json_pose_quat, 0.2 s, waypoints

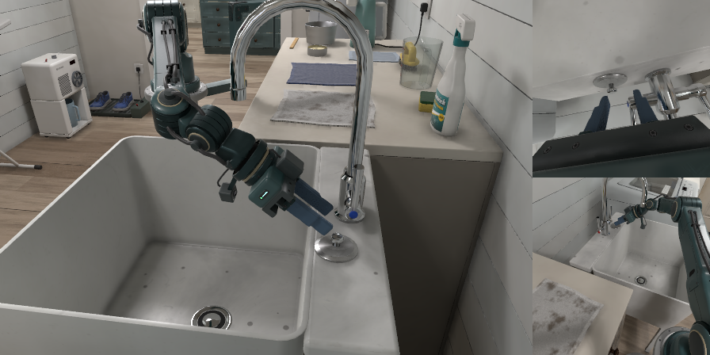R 711 -97 909, 55 55 -62, -71 71 0, 42. Camera 1085 -481 1278, -70 52 -49, 60 80 -1
{"arm": {"position": [0.711, -0.097, 0.909], "rotation": [0.402, -0.346, 0.832, 0.165], "gripper": 0.042}}

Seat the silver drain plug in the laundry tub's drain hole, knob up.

{"arm": {"position": [0.726, -0.101, 0.899], "rotation": [0.399, -0.318, 0.847, 0.151]}}
